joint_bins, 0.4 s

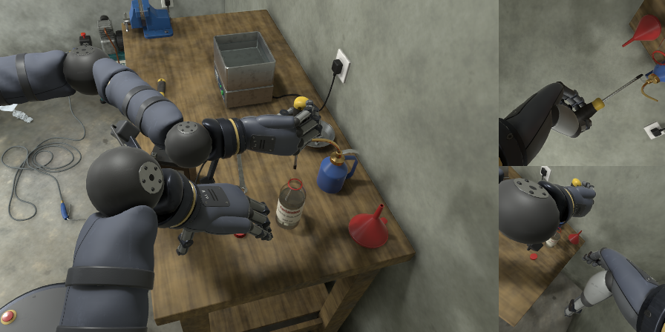R joints 102 61 -75 120 -104 90 -122, 495 -237 298, 0 0 -100, 100 0 0, 96, tips 15 -12 123, 21 106 124, 4 106 125, -13 107 122, -28 104 102. L joints 88 -3 -84 72 2 -70 -4, 718 -94 331, 85 52 -9, -53 85 0, 22, tips 16 -27 125, 21 -64 126, 4 -63 125, -12 -60 121, -28 -59 109. Torso joints 600. Camera 388 -506 791, 32 57 -76, 90 -44 4

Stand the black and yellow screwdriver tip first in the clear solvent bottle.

129 128 128 127 129 129 128 255 128 128 128 128 128 128 128 128 128 128 128 128 128 128 128 131 118 123 114 129 132 132 19 127 128 128 128 128 128 128 128 129 128 127 129 128 128 128 126
